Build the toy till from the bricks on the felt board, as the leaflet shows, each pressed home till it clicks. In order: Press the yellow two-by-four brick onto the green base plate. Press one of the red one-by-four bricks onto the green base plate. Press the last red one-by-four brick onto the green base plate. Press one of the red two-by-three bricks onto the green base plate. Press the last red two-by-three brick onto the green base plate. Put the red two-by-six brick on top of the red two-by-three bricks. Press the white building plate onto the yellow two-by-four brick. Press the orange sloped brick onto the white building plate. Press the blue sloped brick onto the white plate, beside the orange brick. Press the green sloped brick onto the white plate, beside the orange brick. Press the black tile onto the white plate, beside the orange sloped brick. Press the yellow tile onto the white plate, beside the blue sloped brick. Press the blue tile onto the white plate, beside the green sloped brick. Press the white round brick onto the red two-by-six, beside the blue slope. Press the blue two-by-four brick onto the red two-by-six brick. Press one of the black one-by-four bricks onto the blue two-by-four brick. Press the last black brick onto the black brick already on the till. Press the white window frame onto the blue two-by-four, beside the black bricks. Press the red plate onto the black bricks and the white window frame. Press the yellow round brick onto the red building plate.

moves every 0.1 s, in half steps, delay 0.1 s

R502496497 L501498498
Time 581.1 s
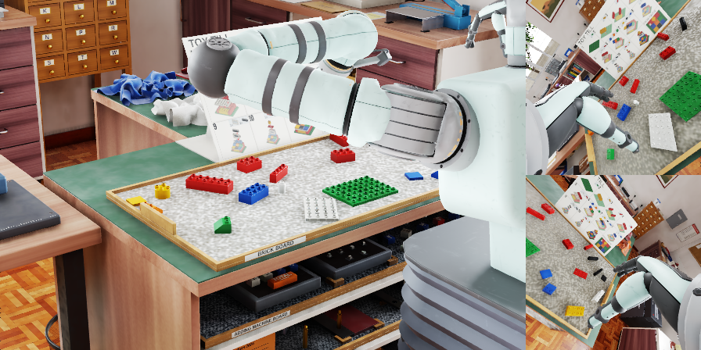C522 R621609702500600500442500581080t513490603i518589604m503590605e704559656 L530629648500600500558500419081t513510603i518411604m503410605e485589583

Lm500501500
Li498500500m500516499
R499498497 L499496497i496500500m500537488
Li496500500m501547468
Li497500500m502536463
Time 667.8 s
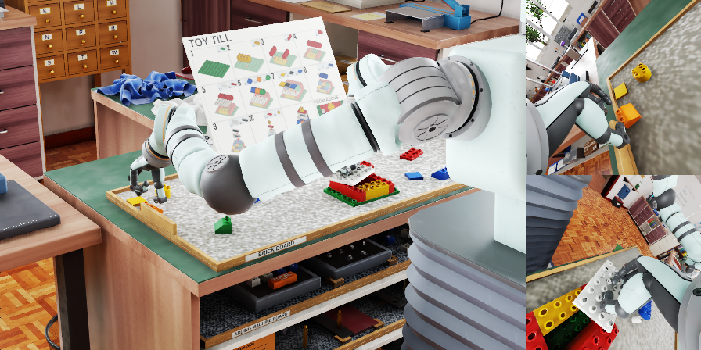C522 R550663663500600500439500421007t515525591i515551592m506537556e635635683 L448671643500600500575500434024t513486591i513435592m505464562e491627557

R539500531498540499500
R530502523500530500500
R519506514500518500500
R510512506500508500500
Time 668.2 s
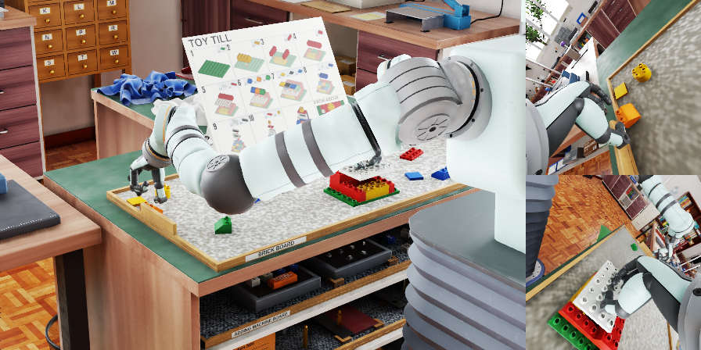C522 R557664668500600500421500439006t515525591i515551592m506537554e644637684 L448671643500600500575500434024t513486591i513435592m505464562e491627557

R504518500e503516488
R501520498e498518485
R501518498
R503508499
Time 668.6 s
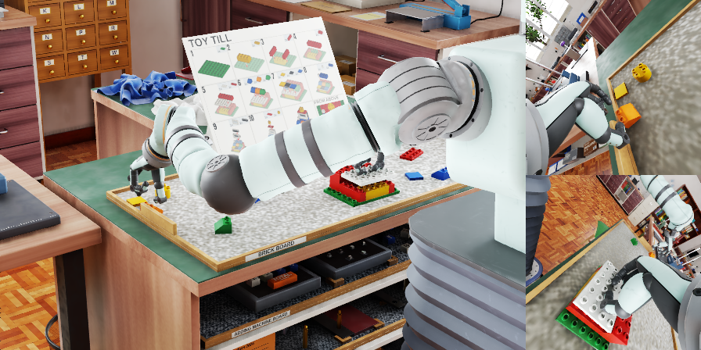C522 R558668669500600500419500442006t515525591i515551592m506537554e646640682 L448671643500600500575500434024t513486591i513435592m505464562e491627558

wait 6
R501498498
hold
hold
R499498502500498500500
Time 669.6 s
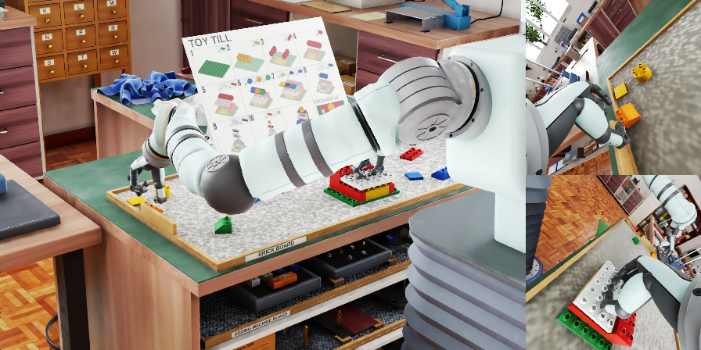C522 R558669669500600500419500442006t515525591i515551592m506537554e646641681 L448671643500600500575500434024t513486591i513435592m505464562e491627558

R498500503500496500500
hold
R502500501
R503502499
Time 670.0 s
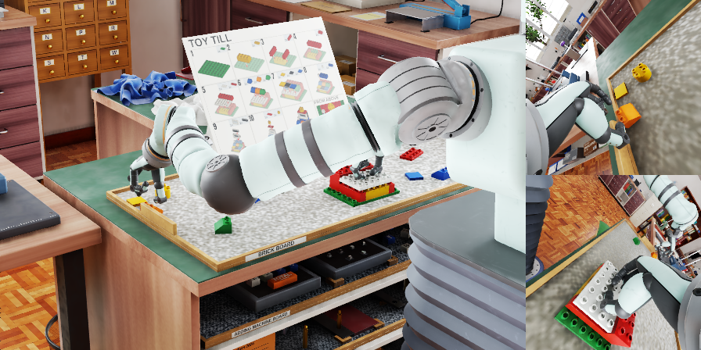C522 R557670670500600500420500440006t515525591i515551592m506537554e645640681 L448671643500600500575500434024t513486591i513435592m505464562e491627558

R503504499
R503502499
hold
hold
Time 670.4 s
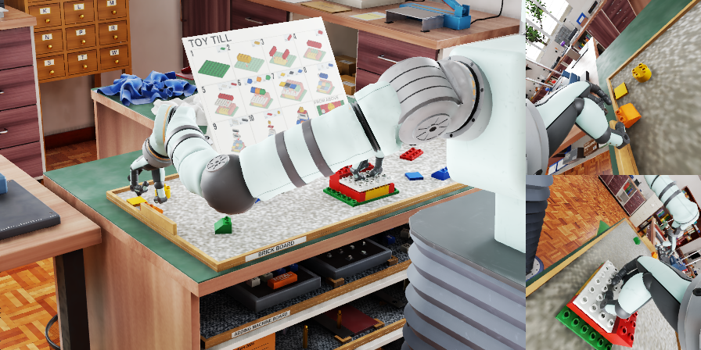C522 R557671670500600500420500440006t515525591i515551592m506537554e645641681 L448671643500600500575500434024t513486591i513435592m505464562e491627558

R503498499
R501496498t500503499i500498499m500500502
Rt500500499i500502500m500500505
Rt500498500i500505500m500500507
R503494499
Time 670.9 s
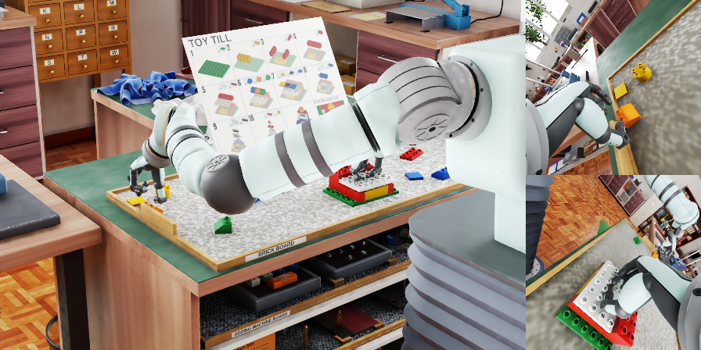C522 R557671670500600500420500440007t515525590i515552592m506537558e645641681 L448671643500600500575500434024t513486591i513435592m505464562e491627558

Ri499505500m500500504
R503490499i500502500
R497484493499500502500
R469486467494500510500
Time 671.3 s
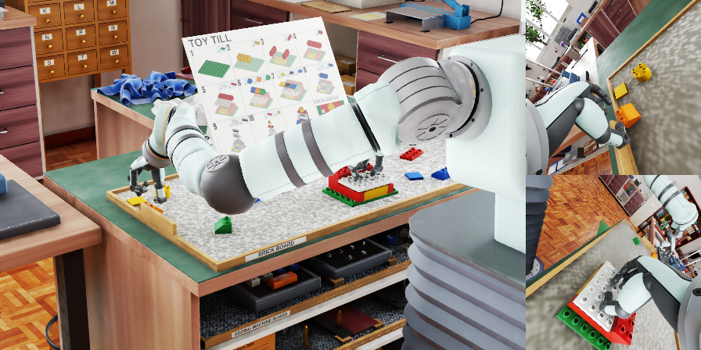C522 R557669670500600500420500440011t515523591i515557592m506537563e645640681 L448671643500600500575500434024t513486591i513435592m505464562e491627558

R447492441490500517500i500499500
R462500455492500514500
R489506484
R501514498
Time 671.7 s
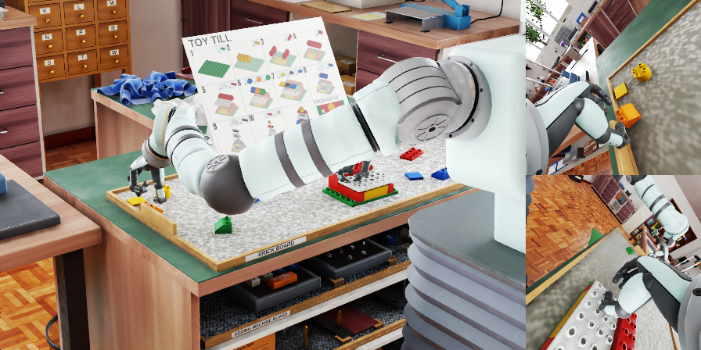C522 R548669661492599494420490440011t515523591i515556592m506537563e640643677 L447671643500600500575500434024t513486591i513435592m505464562e491627558

R504520500
R504524500
R503530499t500498502
R500528500
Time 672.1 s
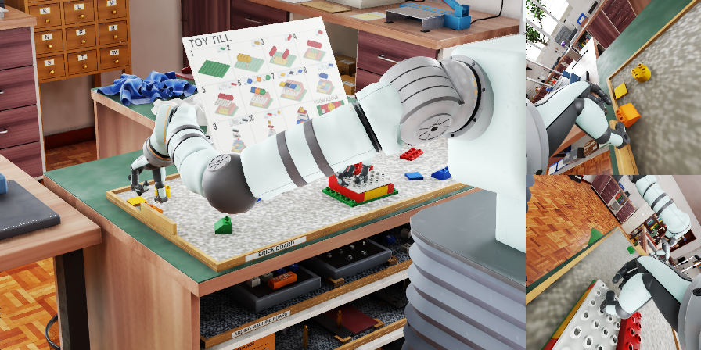C522 R548671661491599494420489441009t514524588i515556592m506537563e640644676 L448671643500600500575500434024t513486591i513435592m505464562e491627558

R502522501t501497503
R502500501497500501500t501496504
R509480508t502496504
R552478537t501496504e549498511
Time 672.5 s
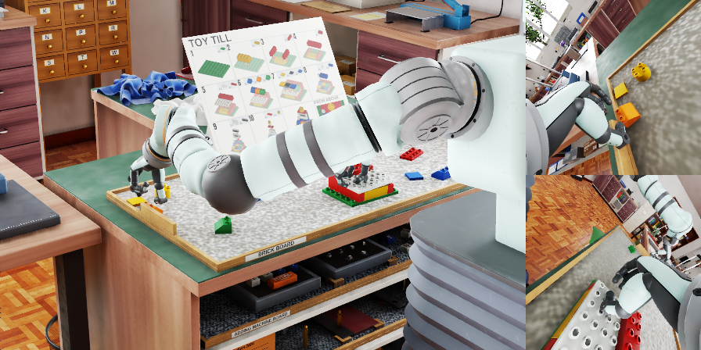C522 R549670662493600495420491440011t514522591i515556592m506537563e640643677 L447672643500600500575500434024t513486591i513435592m505464562e491627558

R593488559t500499501e585500515
R573498542t500501499
R528504515
R503512502
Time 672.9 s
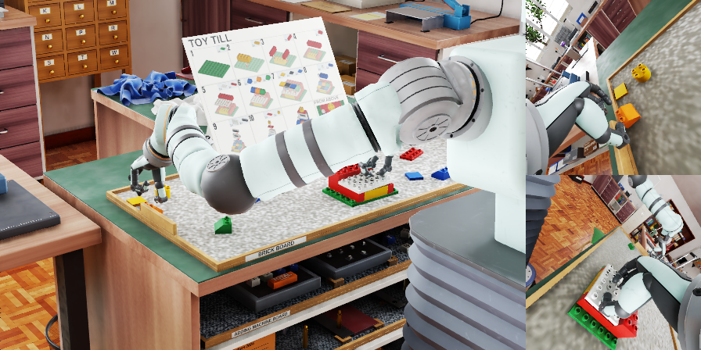C522 R562669670491599494420489441012t515521591i515556592m506537563e652644679 L448671643500600500575500434024t513486591i513435592m505464562e491627557

R498520499
R500526500
R501530498t499500502
R501526498t499499503
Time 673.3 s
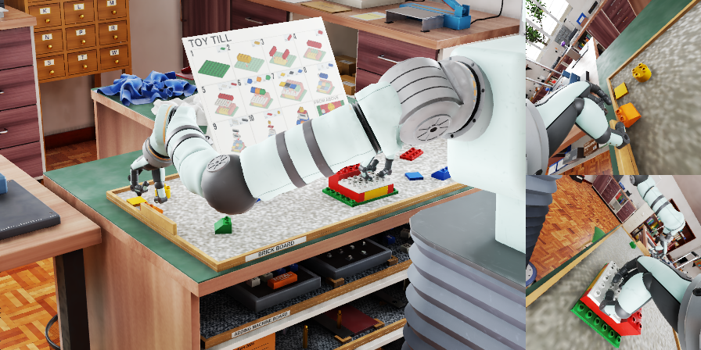C522 R561671670491599494420490441010t515524588i515556592m506537563e652644679 L448671643500600500575500434024t513486591i513435592m505464562e491627558

R501520498t499498504
R500498500t500497505
R495476497
R474478482t500496504
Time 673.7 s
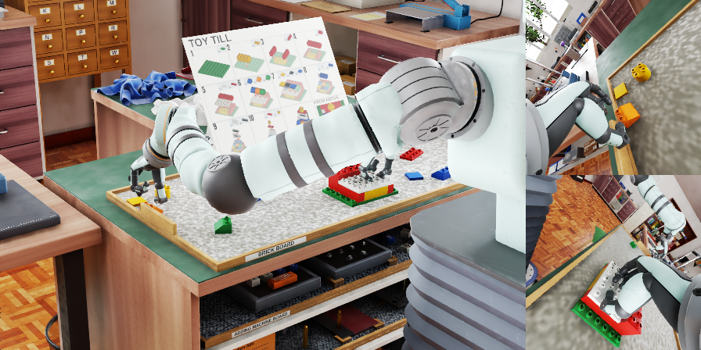C522 R561670670492600494420490441011t514523591i515556592m506537563e652643680 L447672643500600500575500434024t513486591i513435592m505464562e491627558

R460490466t500499501
R472498473t500500499
R492502490t500501498
R503512499
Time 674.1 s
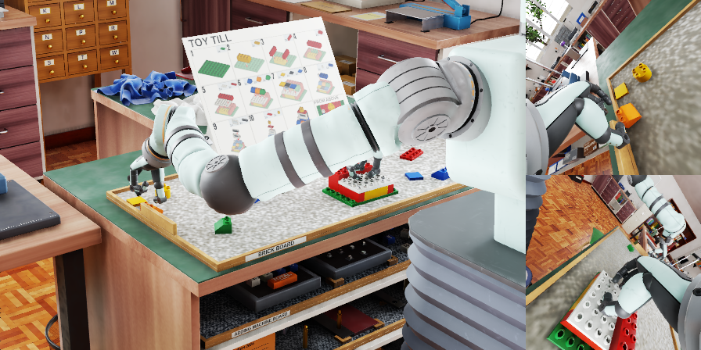C522 R555669666492599494420490441012t514522592i515556592m506537563e646643679 L448671643500600500575500434024t513486591i513435592m505464562e491627557

R504520500e501514484
R503522499
R501526498
R501526498
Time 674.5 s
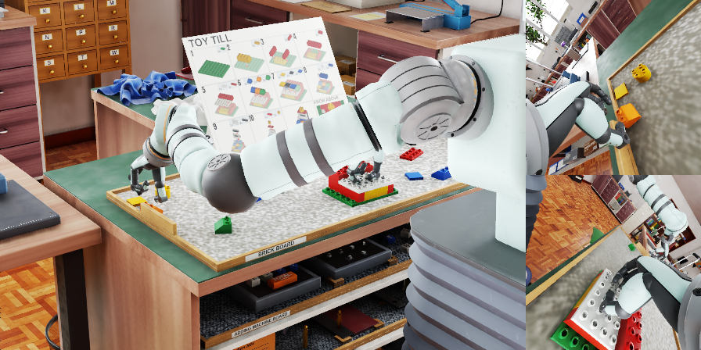C522 R555671666491599494420490441010t514524587i515557592m506537563e646645677 L448671643500600500575500434024t513486591i513435592m505464562e491627558

R501520498t501498504i500499500
R500502500t501497505
R500484500
R501482498t501497504
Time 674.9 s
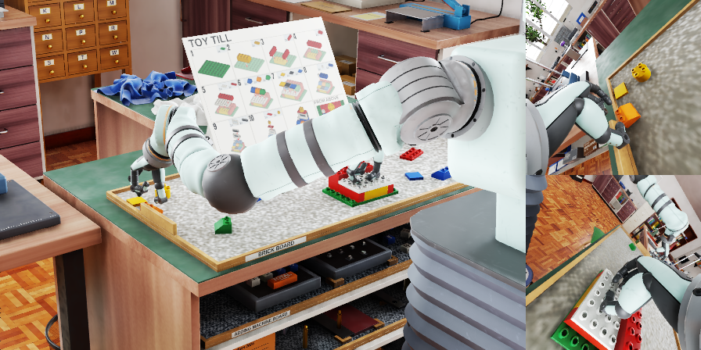C522 R555671666492600494420490441010t514523590i514557592m506537563e646644678 L448672643500600500575500434024t513486591i513435592m505464562e491627558

hold
Rt500500499
hold
R501496498t500501499
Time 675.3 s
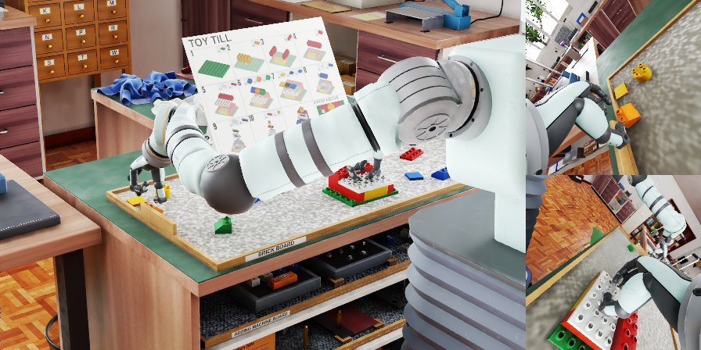C522 R555669665492599494420490441012t515521592i515556592m506537563e646644678 L448671643500600500575500434024t513486591i513435592m505464562e491627558

R489494491t500501499
R479494485
R485500486
R497506493
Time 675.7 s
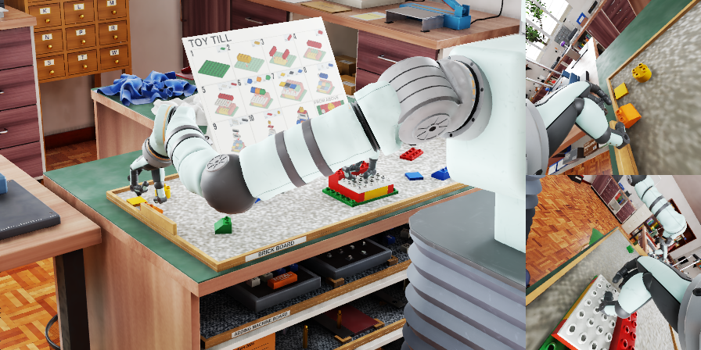C522 R552669663492599494420490440011t515522590i515556592m506537563e644643678 L448671643500600500575500434024t513486591i513435592m505464562e491627558

R503514499
R503520499
R503520499
R503524499
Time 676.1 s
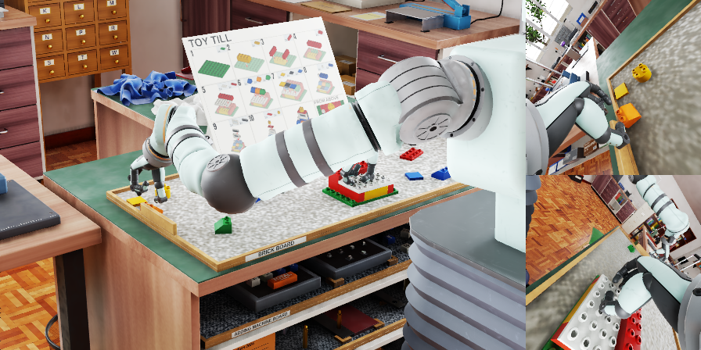C522 R552671663491599494420490441010t514524588i515556592m506537563e643644677 L448671643500600500575500434024t513486591i513435592m505464562e491627558

Rt500498503
R500518500t501497505
R500500500497500501500
R501482498t501496505
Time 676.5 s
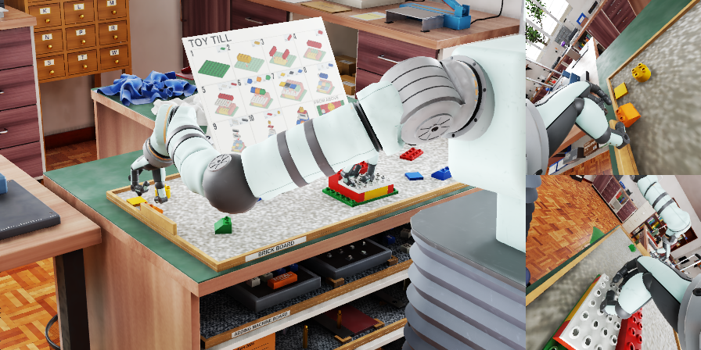C522 R552671663492600495420491441009t514524589i514557592m506537563e643644677 L448671643500600500575500434024t513486591i513435592m505464562e491627558

R501480498t500496504
Rt500498501
Rt500501499
hold
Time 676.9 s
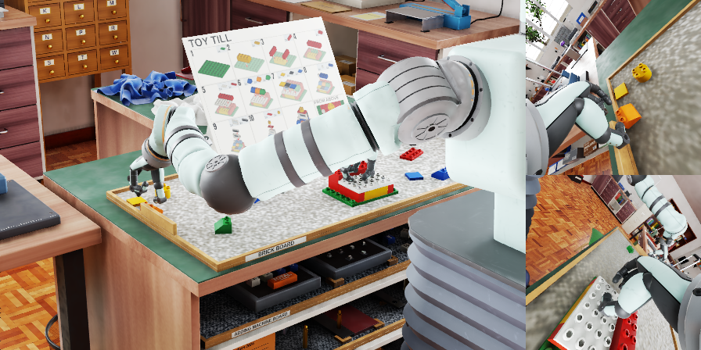C522 R551669663492599494420490441013t515521592i515556592m506537563e643643678 L447671643500600500575500434024t513486591i513435592m505464562e491627558

R501496498e494506494
R489496491
R479498485
R485500486
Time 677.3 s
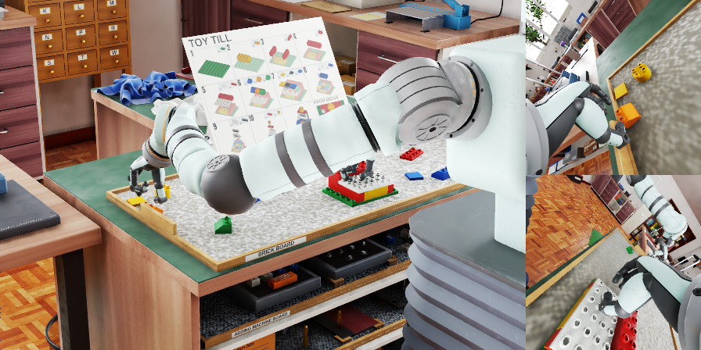C522 R549669661492599493420489441012t515522591i515556592m506537563e640644677 L448671643500600500575500434024t513486591i513435592m505464562e491627558

R497506493
R504514498
R504520500
R503522499
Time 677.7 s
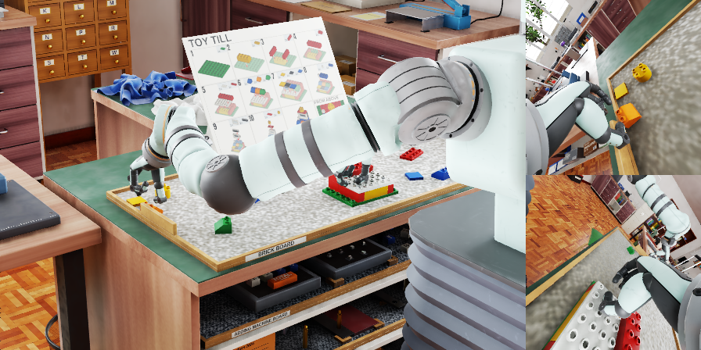C522 R548671661491599494420489441010t515523589i515556592m506537563e640645676 L448671643500600500575500434024t513486591i513435592m505464562e491627558

R501524498
R500524500t500498503
R500518500
R498500499
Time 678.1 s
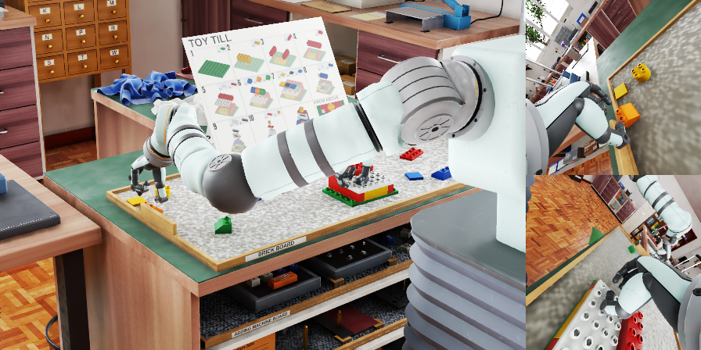C522 R549671661492600494420490441009t514524587i515556592m506537563e640645676 L448671643500600500575500434024t513486591i513435592m505464562e491627558

R498480499t501497505
R501480498t500497504
R504488498t500499501
Rt500501499
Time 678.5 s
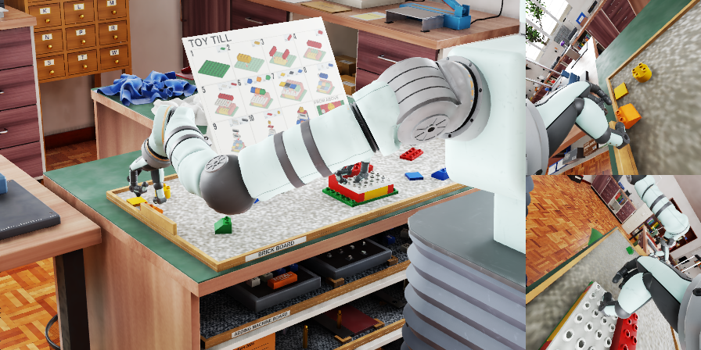C522 R548669661492599494420490441012t514521592i515556592m506537563e639644677 L447671643500600500575500434024t513486591i513435592m505464562e491627558

hold
R503496499t500500499i500501500 L503498499t500498500i500503500
R502494501 L501506498t501495500i501505500
R505490503500498500500 L501514498503502499500i501505500
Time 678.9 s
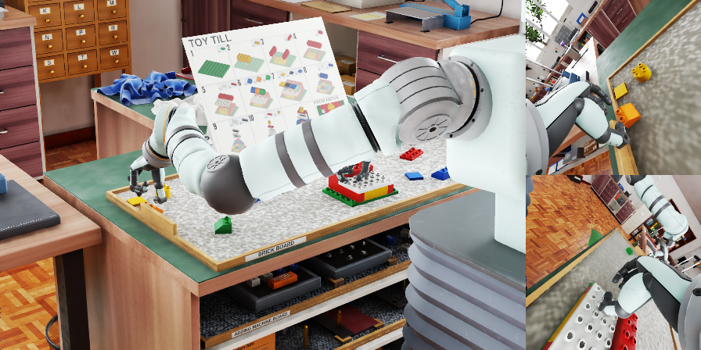C522 R548668661492599494420489441012t515522591i515557592m506537563e640644677 L448671643500600500575500434023t513485591i513436592m505464562e491627558

R518490509500486500500 L504512498i501505500
R534492516502470501500 L504508498500500500500i500505500
R553494528503454499500 Lt500499500i500505500
R566494538502442497500e509470527 Lt500498500i500505500
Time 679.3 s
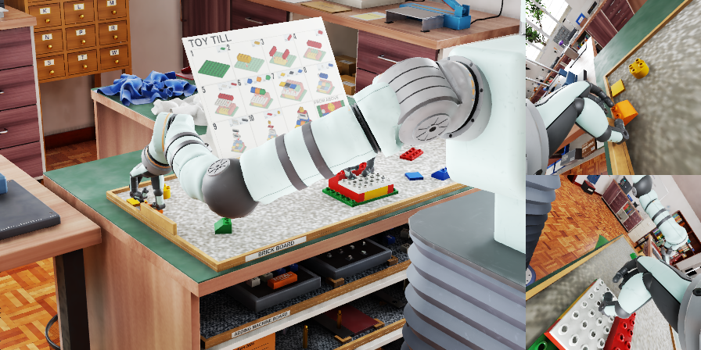C522 R553667663492599493431490428012t515521591i515557592m506537563e641642679 L447675643500600500574500433015t514481591i514443592m505464562e492628557

R571496541502436497500 Lt501497500i501505500
R573496542504434498500 Lt501496500i501505500
R574498543506432499500 Lt500499499i500502499
R574500543506432499500 Lt500497498i500504497m500500498
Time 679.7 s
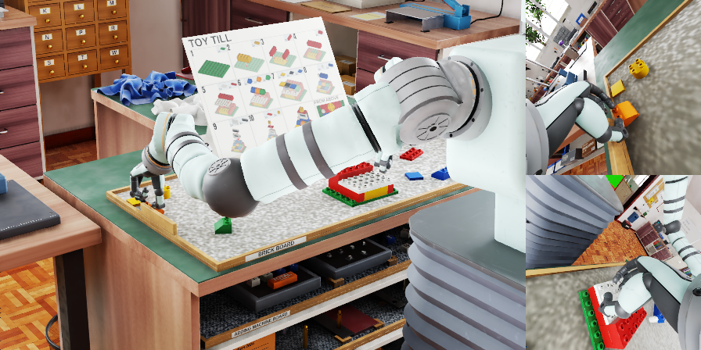C522 R569667673497600494472493404012t515521591i515557592m506537563e644635685 L448674643500600500574500433012t514479591i515446593m505464562e492628557

R574502543506432499500 Lm500500497
R575502542506432499500 Lt500496499i501505498
R575504542506432499500 L503492499m500500497
R574508543506434499500e515458521 L503484499m500500497
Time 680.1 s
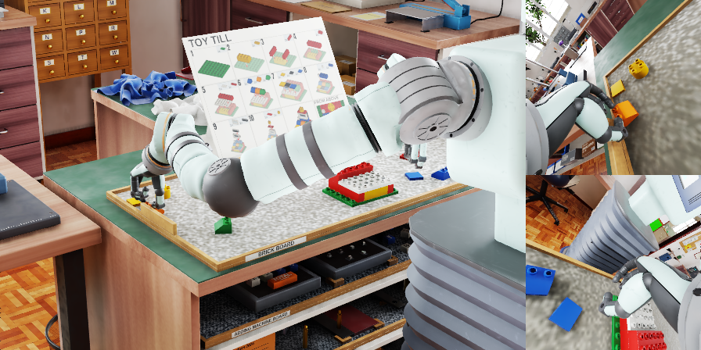C522 R585668682499600497524497403012t515521591i515557592m506537563e647626691 L448674643500600500574500433011t514479591i515446592m505464559e492628557

R569510537506438499500e517456522 L501472498
R562508533504446500500e517460518 L506466499500502500500m500500497
R548508525503460499500e512470512 L527470505500512500500
R533508515503472499500e506480506 L551476513500524500500
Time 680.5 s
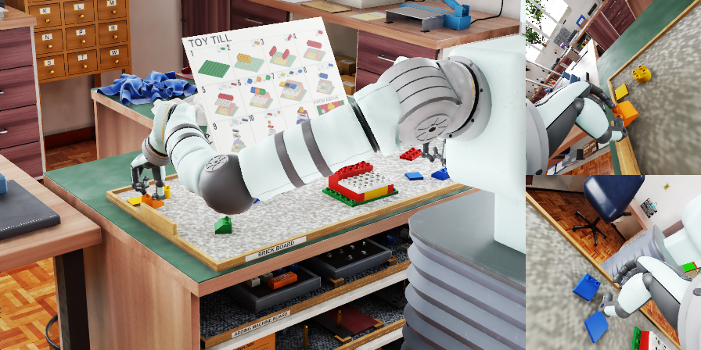C522 R599670690499600499562500422012t515521591i515557592m506537563e652618695 L449669643500600501573500432011t514478591i515446592m505464556e491627557

R516504508500486500500e501490503 L578482522500536500500
R505500503500496500500 L598482527500546500500m500499499
L609484529500552500500
L612484531500554500500
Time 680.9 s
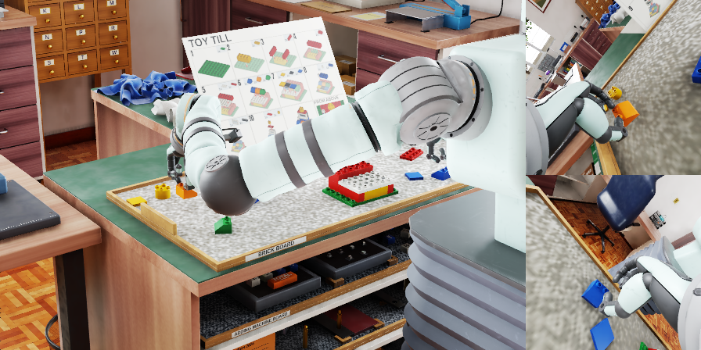C522 R602671692499600500570500428012t515521591i515557592m506537563e653615696 L467666648500600500550500413011t514478591i515446592m505463555e491626555

L614484532501554498500
L614486532501556498500
L615486531501556498500
L615486531499554497500
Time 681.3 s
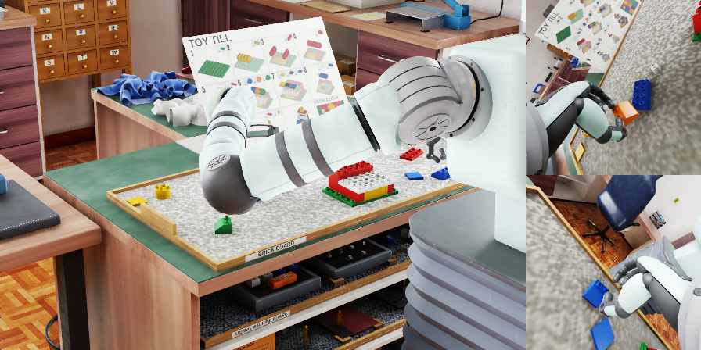C522 R602671692500600500569500428012t515521591i515557592m506537563e653615696 L492663655499600501510501401012t514478591i515446592m505463554e491627558

L614486532498554499500
L614486532500556500500
L614486532501556498500
L614486532501554498500
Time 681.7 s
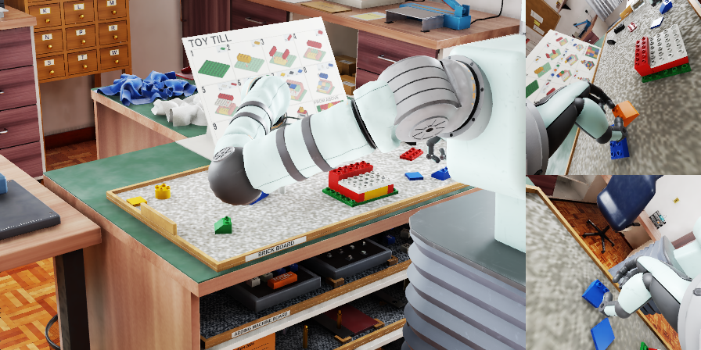C522 R602671692500600500569500428012t515521591i515557592m506537563e653615696 L516661663499600500469500405012t514478591i515446592m505463554e493628568

L614490532501554498500e531510575
L612494531501554498500e539510578
L603496528500550500500e539504573
L590496522500542500500
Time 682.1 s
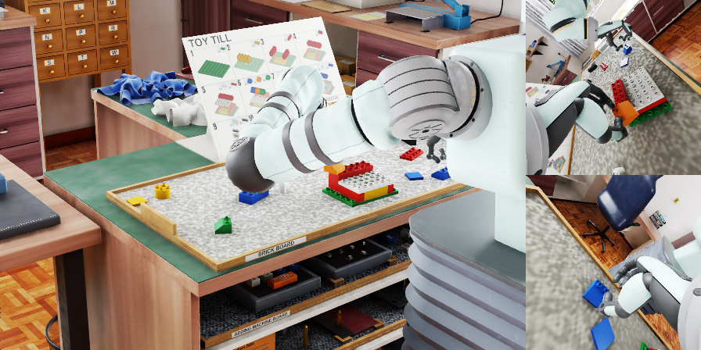C522 R602671692499600500569500428012t515521591i515557592m506537563e653615696 L544660671500600500430500429012t514478591i515446592m505463554e501629588

L568498516501532498500
L545500511501522498500
L523506505500512500500
L507512500
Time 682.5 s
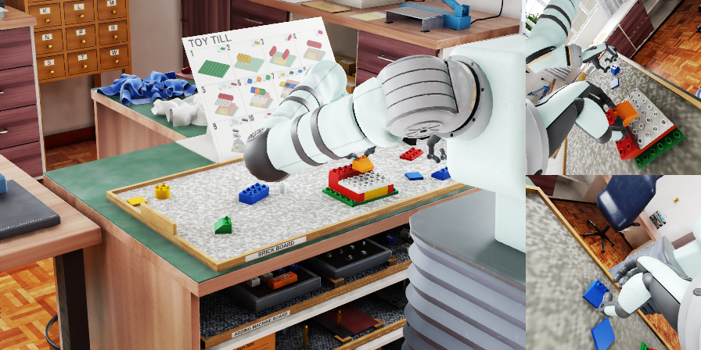C522 R602672692499600500569500428012t515521591i515557592m506537563e653615696 L555661674500600500418500443012t514478591i515446592m505463554e507629596

L499516497
L499514497
L499506497
L499500497
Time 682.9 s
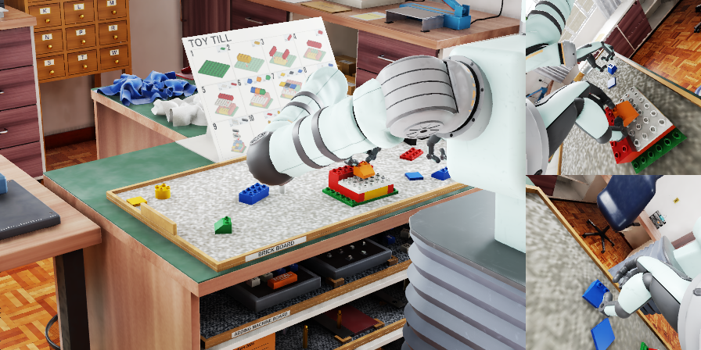C522 R602672692499600500569500428012t515521591i515557592m506537563e653615696 L555664674500600500418500443012t514478591i515446592m505463554e508631595

hold
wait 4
R500496496 L498498496
hold
hold
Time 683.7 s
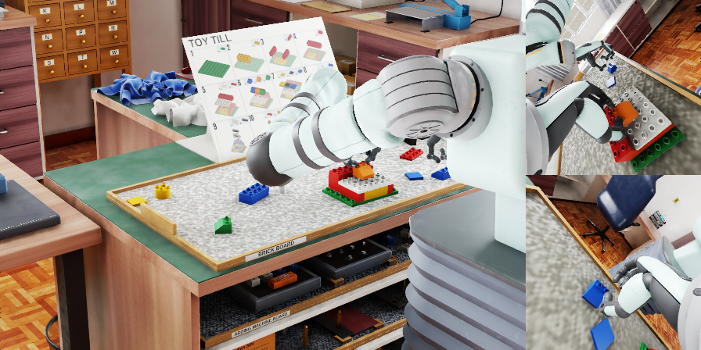C522 R602671692499600500569500428012t515521591i515557592m506537563e653615696 L554664673500600500418500443012t514478591i515446592m505463554e507631595

hold
L498500503497502501500
L495500509495504504500
L497500505
L500500500
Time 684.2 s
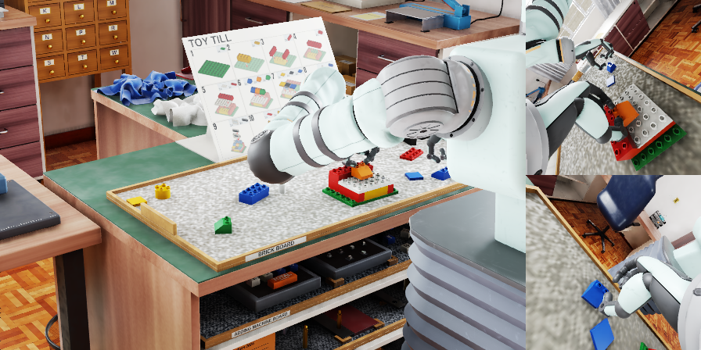C522 R602671692499600500569500428012t515521591i515557592m506537563e653615696 L553665675498600498417498444012t514478591i515446592m505463554e508630597

L499502497
L499502497
hold
hold
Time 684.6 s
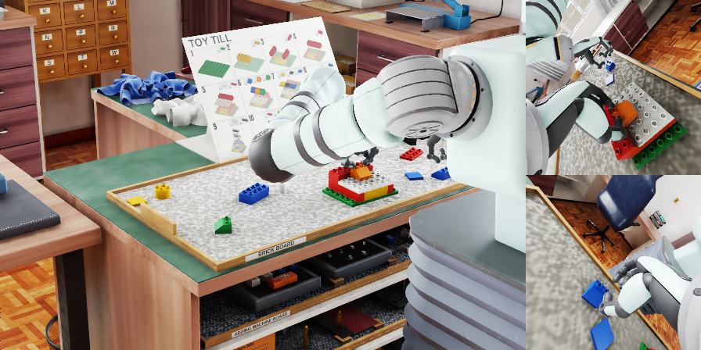C522 R602671692499600500569500428012t515521591i515557592m506537563e653615696 L553665675498600498417497444012t514478591i515446592m505463554e508630597

Lt500498499i500503499
L499496497t501500500i500501500
Lt500501500i500499500
Lt500502500i500498500
Lt500503500i500497500
L502494497t499503500i499495500m500500502
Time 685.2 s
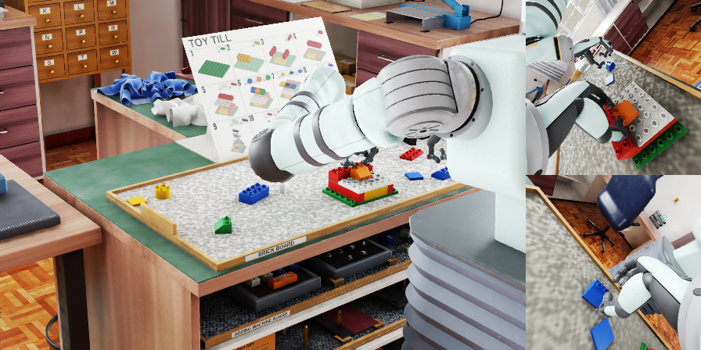C522 R602671692499600500569500428012t515521591i515557592m506537563e653615696 L553665675498600498417497444013t514480591i515444592m505463554e508630597

L502490497t500501500m500501504
L503486499502500497500t500500499i500498499m500501506
L516488505510500487500t500499499m500500505
L528492508516500477500m500500504
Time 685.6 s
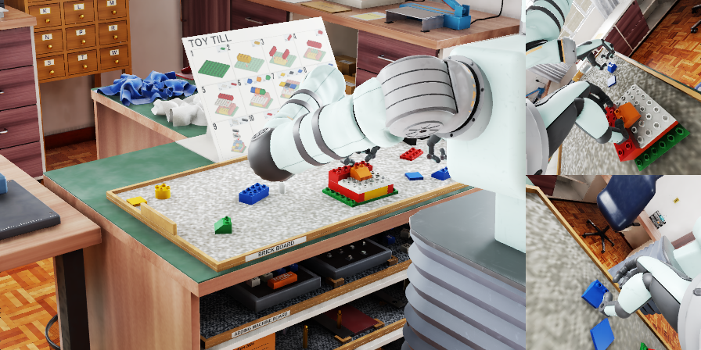C522 R602671692499600500569500428012t515521591i515557592m506537563e653615696 L554664675501600500417500444017t514481591i514441592m505464559e508630597

L521498504513500482500
L507506500
L501514498
L499518497
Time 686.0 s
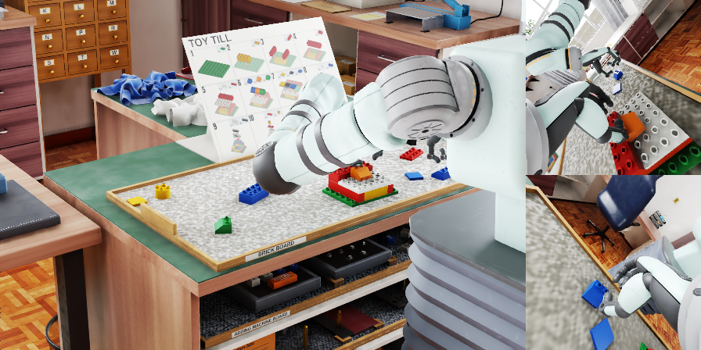C522 R602671692499600500569500428012t515521591i515557592m506537563e653615696 L558665677510599507418512445016t514480590i514441591m505464562e511635594

L500520496
L501524498
L500522500
L500516500t501502503
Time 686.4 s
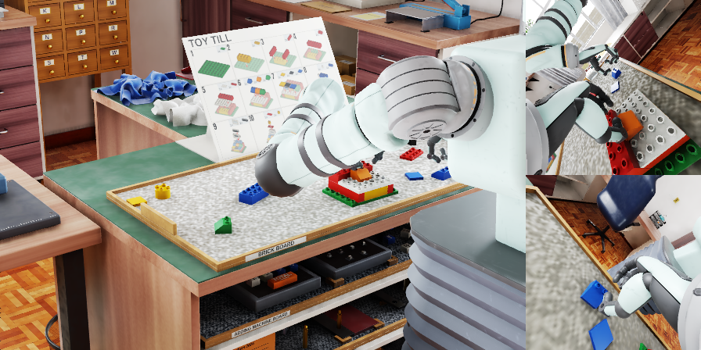C522 R602671692499600500569500428012t515521591i515557592m506537563e653615696 L558666676510599507418512445014t513479587i514441591m505464562e511636594

L500500500
L500482500t501503504
L501480498t501503504
hold
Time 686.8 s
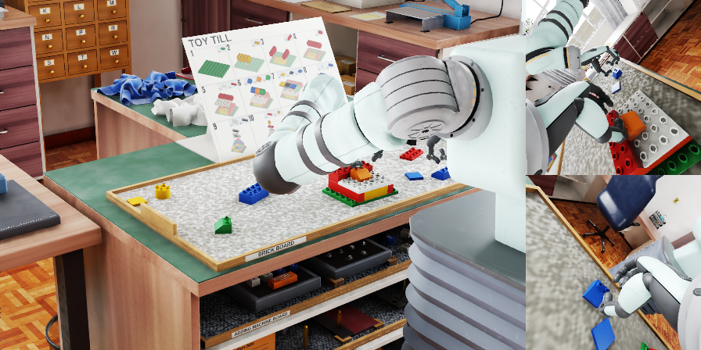C522 R602672692500600499569500428012t515521591i515557592m506537563e653615696 L558665677510599506418512444016t514481591i514441591m505464562e510635595

Lt499500500
hold
R499500497t500503500i500497500 Lt499502498i499497500
R498508499t500505500i500495500 L500492500t499505499i499494500
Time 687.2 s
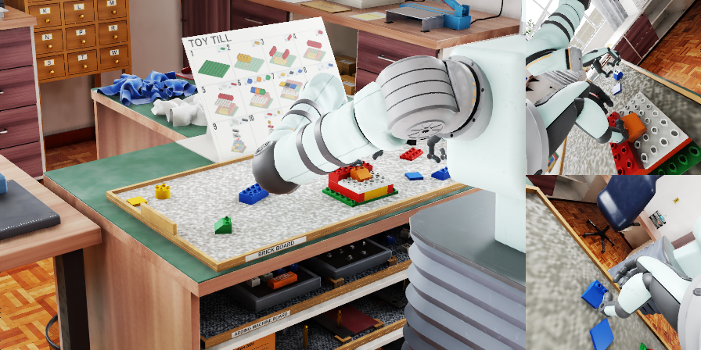C522 R602671692499600500569500428012t515522591i515557592m506537563e653615696 L558664676510599507418512445017t514481591i514441591m505464562e510634595

R498514499501498498500i500495500 L498488496500502500500
R499512497i501495500e491500499 L485490486500512500500t500503500
R500506496t500502500i501495500e492494502 L466494475499526502500
R499502497i501495500e496496500 L449496461499542502500
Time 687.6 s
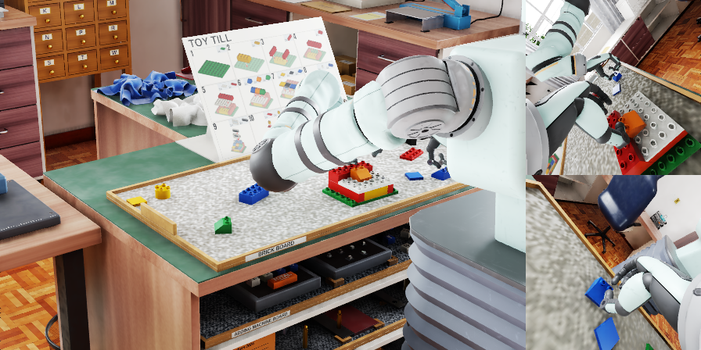C522 R602674692500600500570500429005t515526591i515551592m506537563e652616696 L555662675510599506414512450024t513486590i513435591m505464562e509633594

Rt500502500i500495500 L436498451499554502500
Rt500502500i500495500 L431500448500560504500
Rt500504500i501495500 L427502446500562504500
Rt500500499i500499499m500500499 L426502445498562503500
